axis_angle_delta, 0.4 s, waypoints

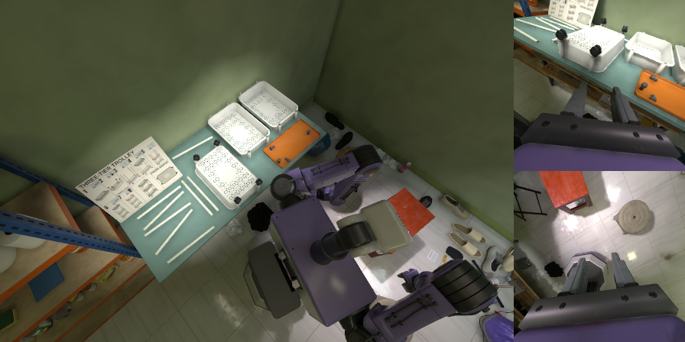R 410 -251 163, 17 0 -98, 0 -100 0, 44. L 204 327 131, -63 67 -39, 73 69 0, 44. Base. Camera -142 1 1259, 16 40 -90, 91 -42 -2

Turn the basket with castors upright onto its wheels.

right position: 0.0 0.1 0.1; rotation: -0.46 -0.89 -0.08 0.1
left position: -0.1 0.1 0.0; rotation: -0.44 -0.79 -0.42 0.1
base: -10.8 -0.5 5.1
